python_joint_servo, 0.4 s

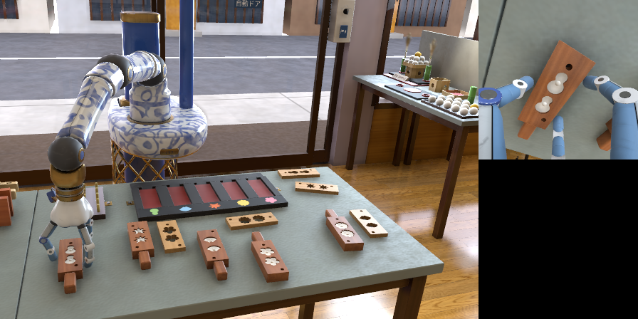R joints 24 74 -1 43 1 63 -114, 642 -256 26, 0 0 -100, 0 100 0, 82, tips 0 -49 146, 43 25 147, -43 25 147. Torso joints 576. Base. Camera 1652 -206 664, -88 30 -37, 30 95 5
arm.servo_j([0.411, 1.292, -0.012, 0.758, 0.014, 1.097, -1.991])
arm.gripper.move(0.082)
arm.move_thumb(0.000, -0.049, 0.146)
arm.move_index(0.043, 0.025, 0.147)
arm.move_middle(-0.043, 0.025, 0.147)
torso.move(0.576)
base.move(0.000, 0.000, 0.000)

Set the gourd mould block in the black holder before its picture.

arm.servo_j([0.411, 1.291, -0.012, 0.759, 0.014, 1.097, -1.991])
arm.gripper.move(0.051)
arm.move_thumb(0.000, -0.037, 0.145)
arm.move_index(0.031, 0.017, 0.145)
arm.move_middle(-0.031, 0.017, 0.145)
